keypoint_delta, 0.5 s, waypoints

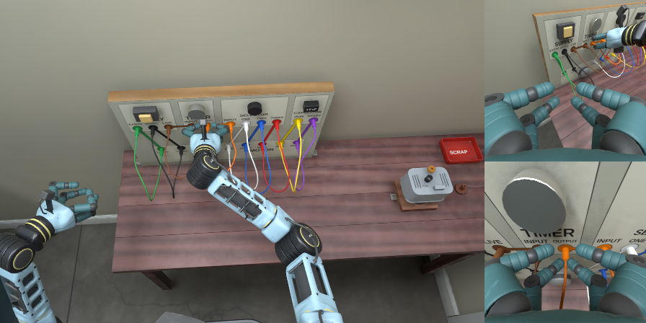R -105 928 591, -5 48 88, 100 0 5, 25, tips 19 -21 109, 19 20 109, -19 9 130, -19 -8 130. L -387 856 362, 41 42 81, 89 0 -45, 25, tips 19 20 109, 19 -21 109, -19 -17 131, -19 17 131. Base. Camera 1996, 0 89 46, 100 0 0

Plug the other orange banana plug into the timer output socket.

R500500510495498501504498501t500500500i500500500m500489496r500512496 L500500501495501501503501497t500499499i500500500m500500500r500500500
